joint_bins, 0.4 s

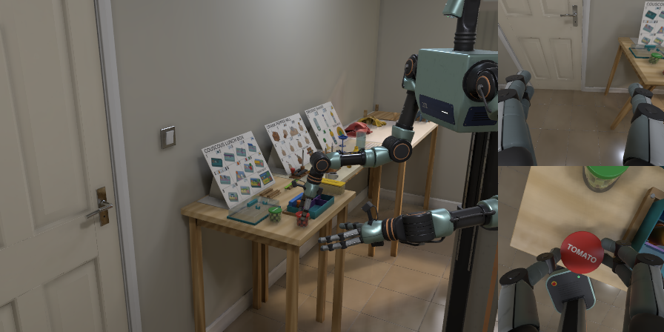R joints 8 -1 80 -6 -74 104, 517 -246 903, 25 -8 -97, -23 -97 2, 50, tips 0 -34 145, 12 34 147, -12 33 147. L joints -6 36 89 105 -39 9, 560 313 1082, 75 -58 -32, -62 -78 -4, 126, tips 0 75 145, 12 -74 147, -12 -74 147. Torso joints 934. Base. Camera 935 1459 1661, -11 -95 -30, -99 12 -1

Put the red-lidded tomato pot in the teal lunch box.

126 128 140 127 118 131 70 128 129 128 128 126 127 128 126 127 128 128 128 128 128 128 255 128 128 128 128 128 128 128 128 128 128 128 128 128
